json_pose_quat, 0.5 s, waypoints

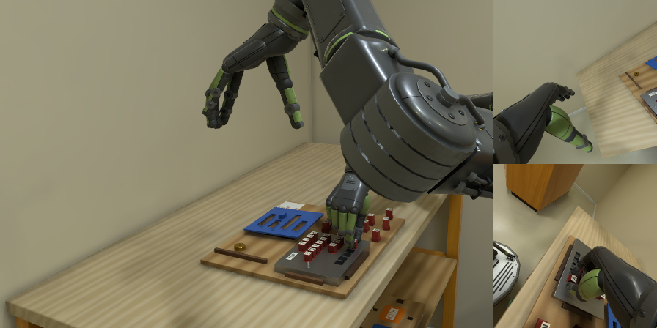R 376 -72 48, 0 2 -100, 17 99 2, 8, tips 15 30 124, 15 63 125, 7 44 70, -10 41 62, -22 40 55. L 442 253 369, 0 0 -100, -100 0 0, 96, tips 15 12 123, 21 -106 124, 4 -106 125, -13 -107 122, -28 -104 102. Base. Camera 147 936 515, 40 -87 -27, -91 -41 -5
{"right": {"position": [0.376, -0.072, 0.048], "rotation": [0.001, -0.084, -0.996, -0.012], "gripper": 0.008, "thumb": [0.015, 0.030, 0.124], "index": [0.015, 0.063, 0.125], "middle": [0.007, 0.044, 0.070], "ring": [-0.010, 0.041, 0.062], "little": [-0.022, 0.040, 0.055]}, "left": {"position": [0.442, 0.253, 0.369], "rotation": [0.001, 0.707, -0.707, -0.001], "gripper": 0.096, "thumb": [0.015, 0.012, 0.123], "index": [0.021, -0.106, 0.124], "middle": [0.004, -0.106, 0.125], "ring": [-0.013, -0.107, 0.122], "little": [-0.028, -0.104, 0.102]}, "base": [0.000, 0.000, 0.000]}

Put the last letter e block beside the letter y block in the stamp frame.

{"right": {"position": [0.385, -0.090, 0.072], "rotation": [0.002, 0.020, -1.000, -0.008], "gripper": 0.011, "thumb": [0.015, 0.028, 0.124], "index": [0.015, 0.065, 0.125], "middle": [0.006, 0.044, 0.074], "ring": [-0.010, 0.041, 0.066], "little": [-0.021, 0.039, 0.059]}, "left": {"position": [0.443, 0.253, 0.369]}}
